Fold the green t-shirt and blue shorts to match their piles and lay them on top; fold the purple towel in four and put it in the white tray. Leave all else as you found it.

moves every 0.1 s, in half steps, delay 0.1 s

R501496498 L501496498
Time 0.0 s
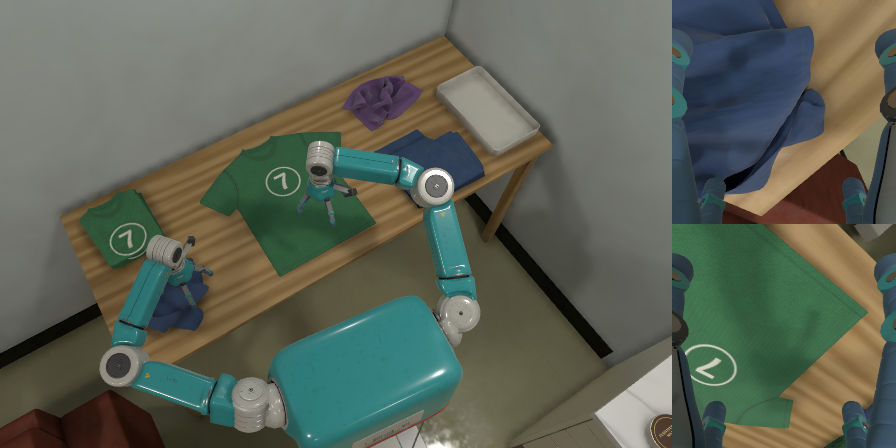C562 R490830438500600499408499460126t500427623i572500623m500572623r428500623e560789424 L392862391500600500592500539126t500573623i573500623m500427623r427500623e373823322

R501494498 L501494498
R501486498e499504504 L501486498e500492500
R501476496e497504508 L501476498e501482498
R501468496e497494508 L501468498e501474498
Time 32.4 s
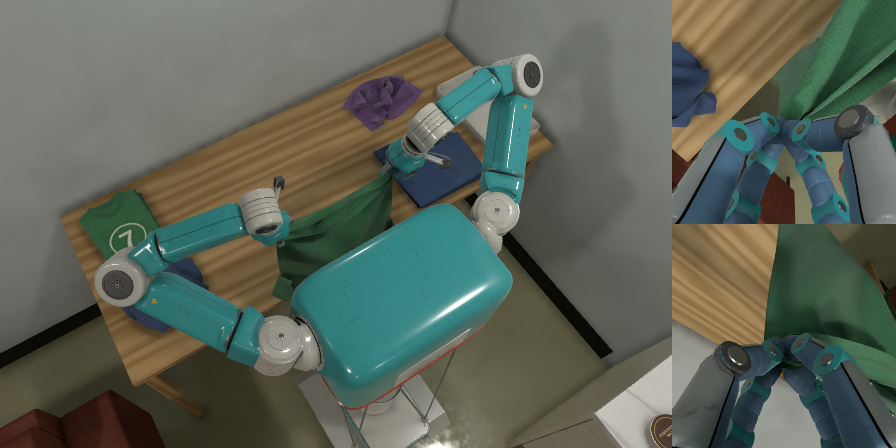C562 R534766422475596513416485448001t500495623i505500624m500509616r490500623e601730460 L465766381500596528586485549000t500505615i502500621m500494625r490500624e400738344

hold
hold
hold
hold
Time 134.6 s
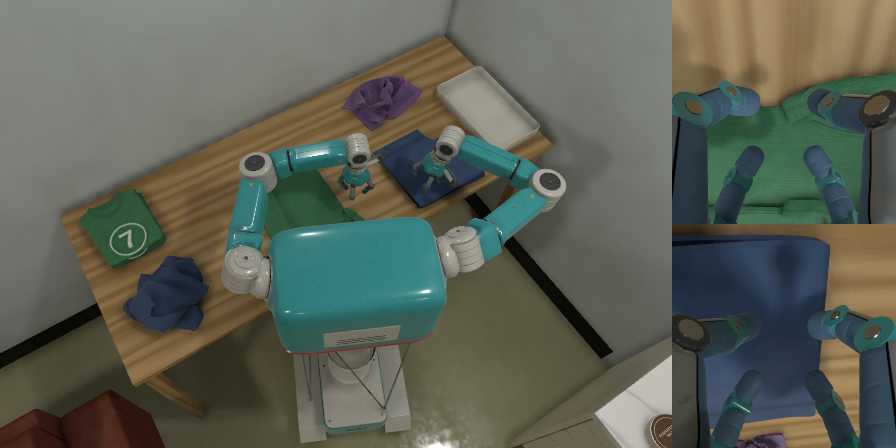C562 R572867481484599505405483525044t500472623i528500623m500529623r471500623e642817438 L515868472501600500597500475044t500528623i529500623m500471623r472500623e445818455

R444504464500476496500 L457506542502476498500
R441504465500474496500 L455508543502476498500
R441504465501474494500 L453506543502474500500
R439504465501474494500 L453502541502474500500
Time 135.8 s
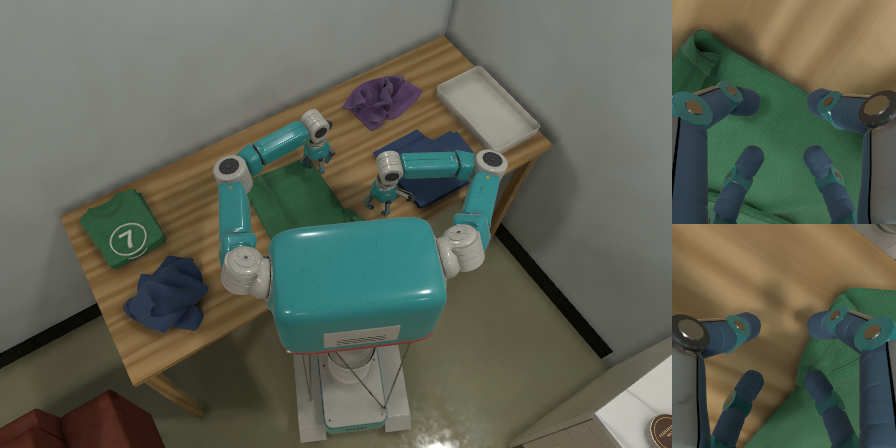C562 R534871459496600500405496468044t500472623i528500623m500529623r471500623e609827462 L485872501502600505595497532044t500528623i529500623m500471623r472500623e427820454

R449502470500476496500 L460504536502478500500
R457502473500482496500 L467502531502482500500
R464502478500486496500 L473502525502484500500
R474500483500488498500 L480500518502488500500
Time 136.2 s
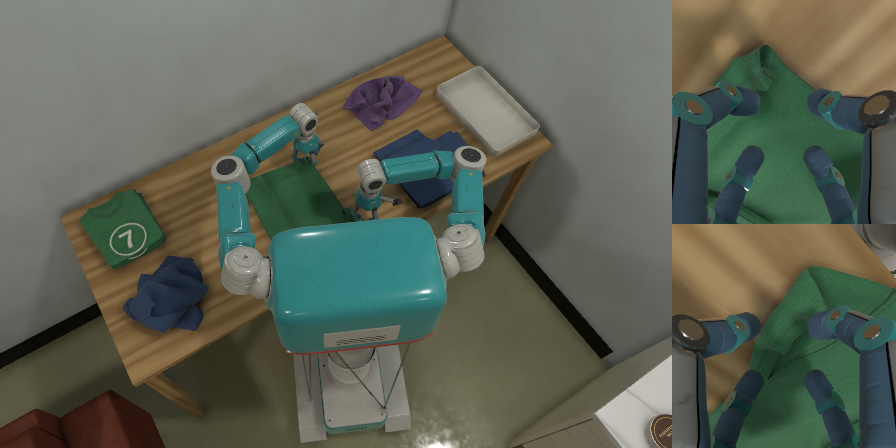C562 R524873453499600500412499453044t500472623i528500623m500529623r471500623e595828466 L477874509502600506588496547044t500528623i529500623m500471623r472500623e426820453

R483498488500492500500 L487500511502492500500
R493498493500496500500
hold
L500496498
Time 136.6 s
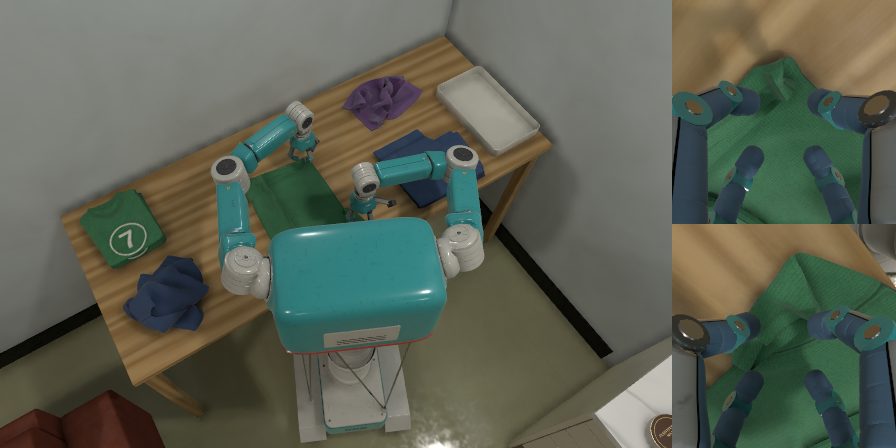C562 R520873452500600500414500449044t500472623i528500623m500529623r471500623e590828467 L474874512501600507586495551044t500528623i529500623m500471623r472500623e425820453

hold
R500498498
R498500498 L502498500
R498504496 L502502502
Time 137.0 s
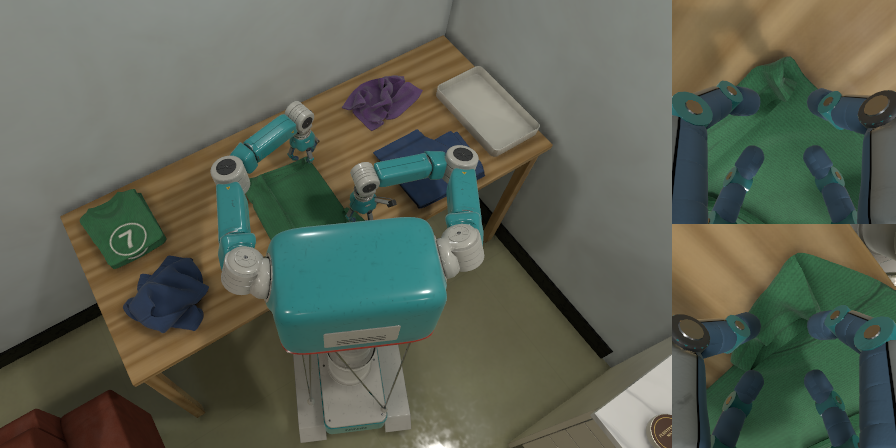C562 R520873452500600500414500449044t500472623i528500623m500529623r471500623e590828467 L474874512501600507586495551044t500528623i529500623m500471623r472500623e425820453

R497510492 L504506504
R497514490 L504510504498500500500
R495516487 L503512506
R495518487 L503516508
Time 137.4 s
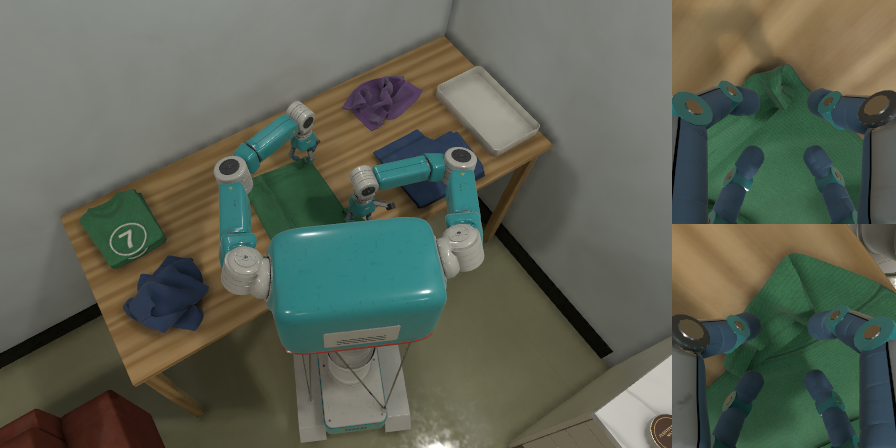C562 R520876450500600500414500449044t500472623i528500623m500529623r471500623e589830467 L475876513502600506586496551044t500528623i529500623m500471623r472500623e427820453

R495520487 L505518509
R495520489 L503518506
R497520492 L504516504500500500500
R497520492 L504518504
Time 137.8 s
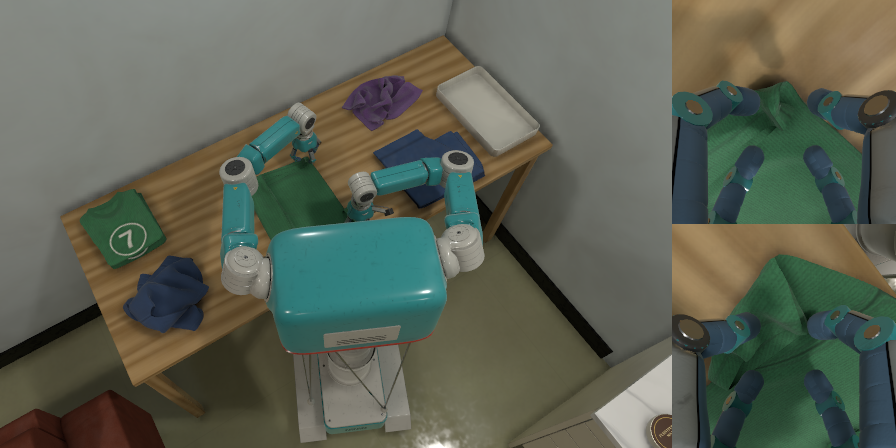C562 R519881448500600500414500449044t500472623i528500623m500529623r471500623e588833466 L476881515502600506586496551044t500528623i529500623m500471623r472500623e431822454

R499518494 L504518502
R498518496 L502520500500500500500
R500520496 L500520500
R500518496 L500522498
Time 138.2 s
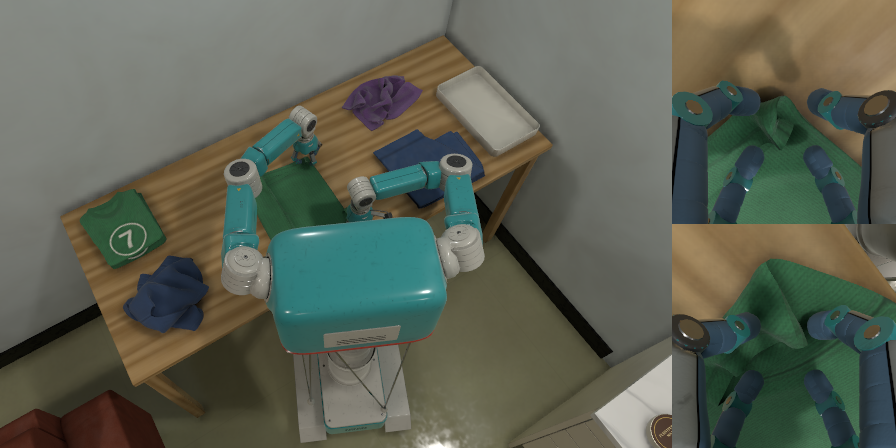C562 R518885447500600500414500449044t500472623i528500623m500529623r471500623e587836465 L476885516502600506586496551044t500528623i529500623m500471623r472500623e433824454

R500516498 L500520498
R498512498 L500516498
R500508498 L500510498
R500504498 L500506498
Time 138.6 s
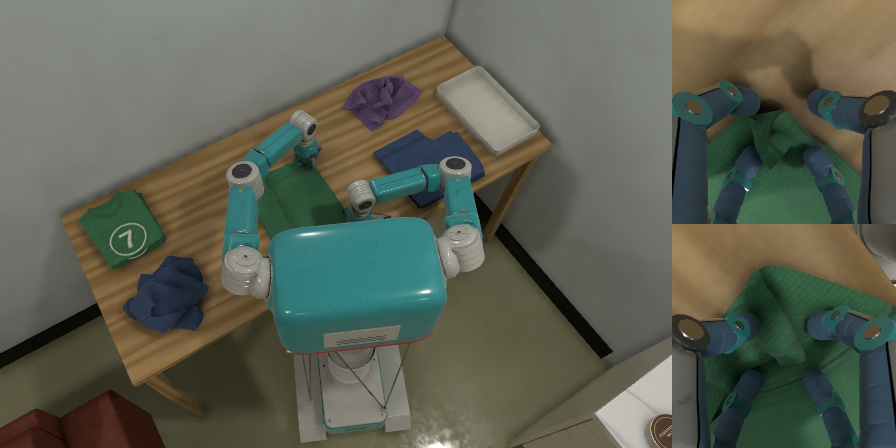C562 R518889447500600500414500449044t500472623i528500623m500529623r471500623e588838464 L476890516501600506586496551043t500528623i529500623m500472623r472500623e435826453

hold
R500500500
Lm500499501
Lr499500500
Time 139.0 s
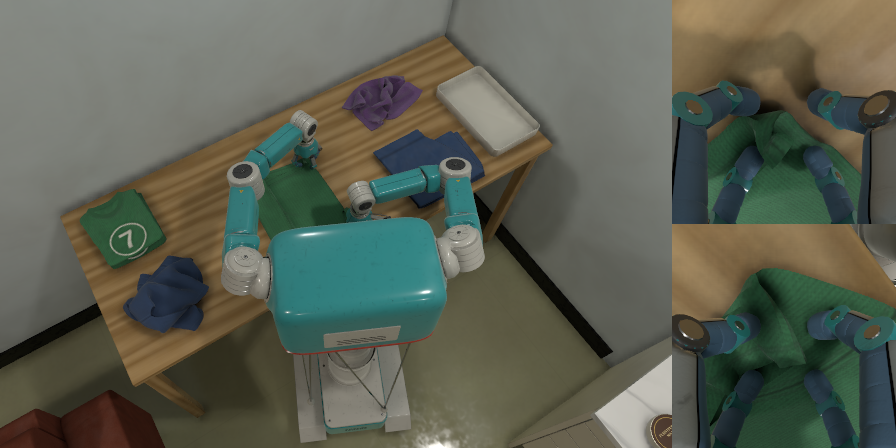C562 R518890447500600500414500449044t500472623i528500623m500529623r471500623e588838464 L476890516501600506586496551043t500528623i529500623m500472622r472500623e435827453

hold
hold
Lm500499502
R500496500
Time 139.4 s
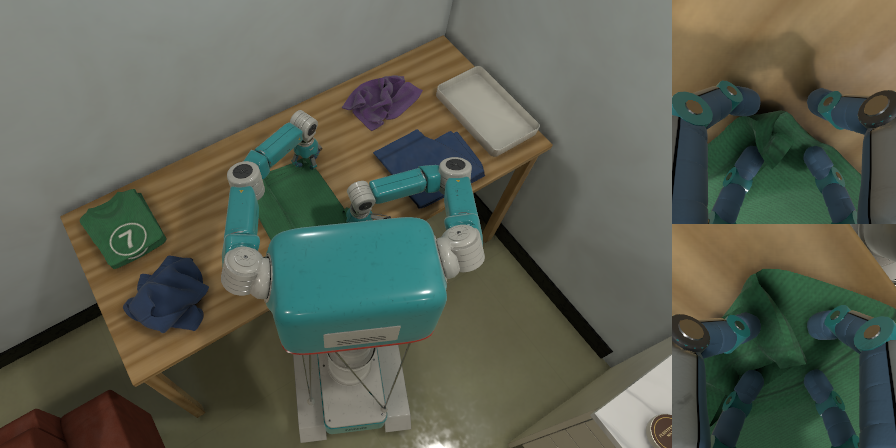C562 R518890447500600500414500449044t500472623i528500623m500529623r471500623e588838464 L476890516501600506586496551043t500528623i529500623m500472622r472500623e435827453

Lr499500501
Lm500498502
hold
Lr501500500
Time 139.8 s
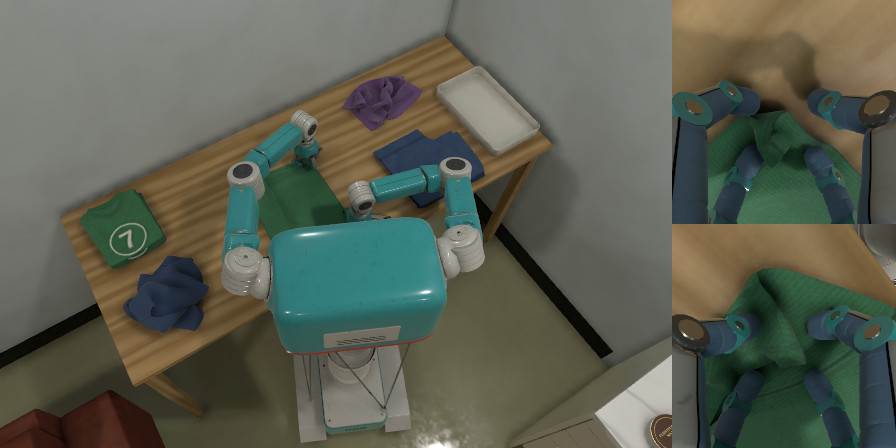C562 R518890447500600500414500449044t500472623i528500623m500529623r471500623e588838464 L476890516501600506586496551043t500528623i529500623m500472623r471500623e435827453

hold
hold
hold
hold
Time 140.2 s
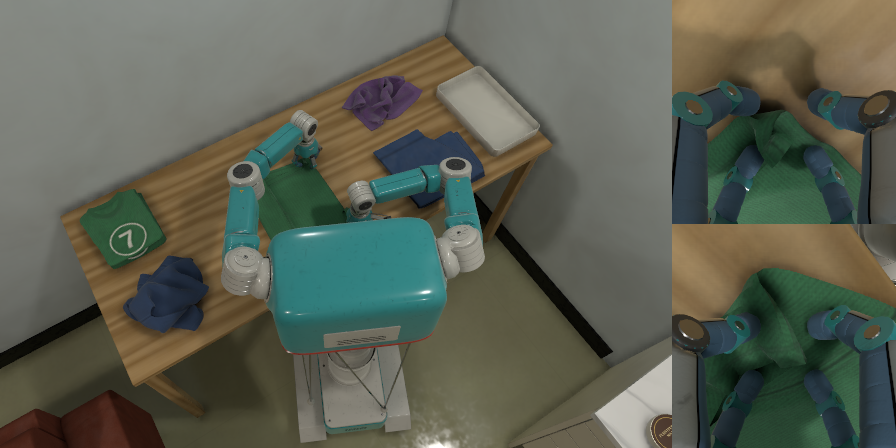C562 R518890447500600500414500449044t500472623i528500623m500529623r471500623e588838464 L476890516501600506586496551043t500528623i529500623m500472623r472500623e435827453

hold
hold
hold
Rt500505500i495500500m500495500r504500500 Lt500495500i496500500m500505500r506500499
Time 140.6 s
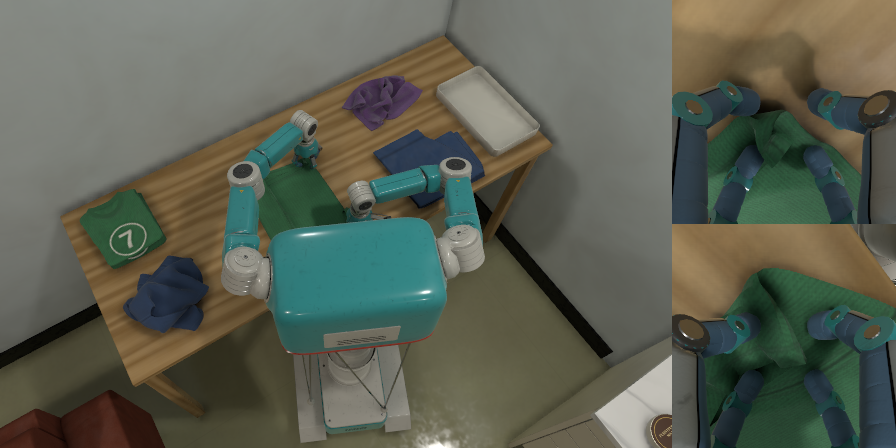C562 R518890447500600500414500449044t500472623i528500623m500529623r471500623e588838464 L476890516501600506586496551043t500528623i529500623m500472623r472500623e435827453

Lr506500500
Rt500505500i495500500m500495500r504500500 Lt500495500i496500500m500506500
Rt500505500i495500500m500495500r504500500 Lt500495500i496500500m500505500r505500500
Rt500505500i495500500m500495500r504500500 Lt500495500i496500500m500505500r506500500
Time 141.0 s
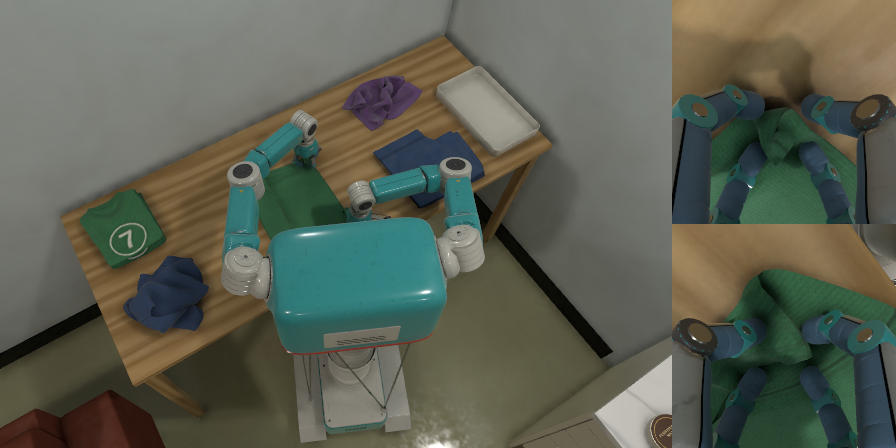C562 R518890447500600500414500449034t500477623i524500623m500524623r475500623e588838464 L476890516501600506586496551034t500523623i525500623m500476623r477500623e435827453

Rt500505500i495500500m500495500r504500500 Lt500495500i496500500m500504500
Rt500505500i494500500m500494500r504500500 Lt500495500i496500500m500504501r506500500
Rt500505500i494500500m500494500r504500500 Lt500495500i496500500r506500499
Rt500505500i494500500m500494500r505500500 Lt500495500i496500500m500504500r506500499
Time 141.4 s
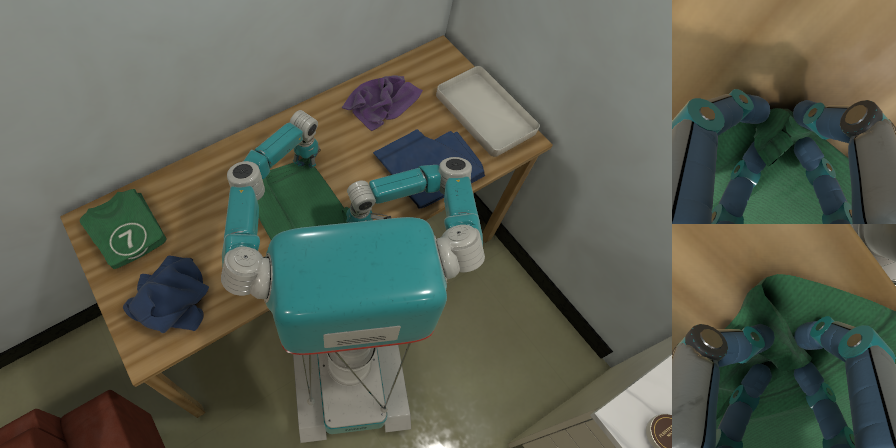C562 R518890447500600500414500449022t500483623i518500624m500518624r479500623e588838464 L476890516501600506586496551023t500517623i521500623m500481623r482500624e435827453

Rt500505500i494500500m500494500r505500500 Lt500495500i495500500m500504500r506500499
Rt500505500i494500500m500494500r505500500 Lt500495500i495500500m500504501r506500500
Rt500505500i494500499m500494499r505500500 Lt500495500i495500500
Rt500505500i494500499m500493499r505500500 Lt500495500i494500500m500504501r506500500
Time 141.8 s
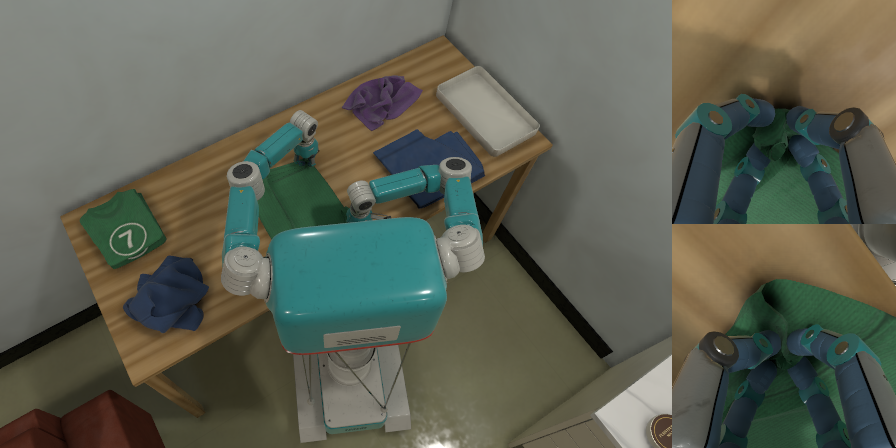C562 R518890447500600500414500449009t500489623i511500624m500512624r484500623e588838464 L476890516501600506586496551013t500511623i517500624m500484623r487500624e435827453

Rt500506500i494500500m500494500r505500500 Lt500494499i494500499m500505500r507500499
Rt500506499i493500499m500494499r505500499 Lt500494499i493500499m500501500r508500499
Rt500503499i491500501m500491501r506500500 Lt500494499i493500499r505500498
Rm500490500r506500500 L500504500t500497499i493500499m500499500r503500498
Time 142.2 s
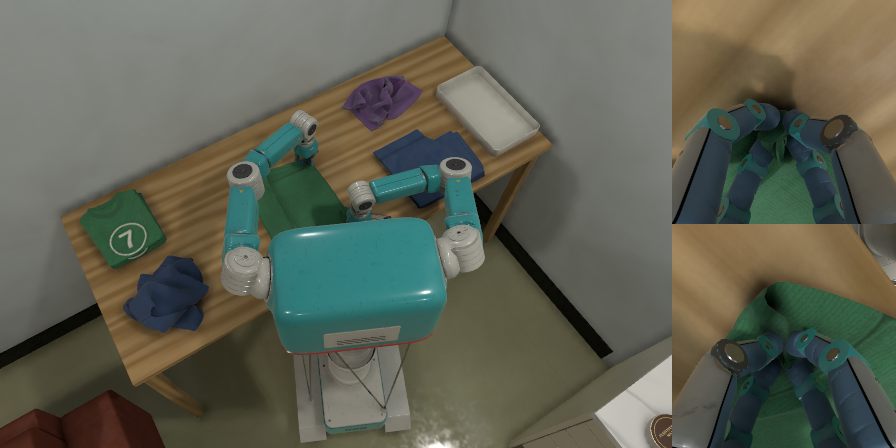C562 R518890447500600500414500449005t500491625i510500626m500509625r488500624e588838464 L477890516501600506586496551008t500508624i513500624m500486623r489500625e435827453

Ri495500496m500489498r507500499 Lt500498499i492500499
Rm500493496r509500500 Lt500495497i495500497m500503499r507500497
Rt500505498i493500495m500491496r510500500 Lt500481488i475500483m500522487r527500483
Rt500519489i468500483m500468481r526500482 Lt500471476i462500464m500536470r540500464
